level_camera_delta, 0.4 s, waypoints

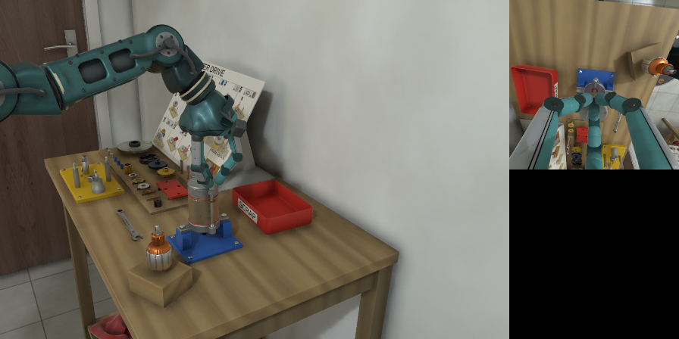R -71 335 750, 3 100 3, -99 4 -13, 6, tips 0 -12 151, 10 6 151, -9 5 151. Base. Camera 494, 1 39 92, 100 -2 0

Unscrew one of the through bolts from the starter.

R500499501506608502508t500496501i504502501m496503501 B500500500
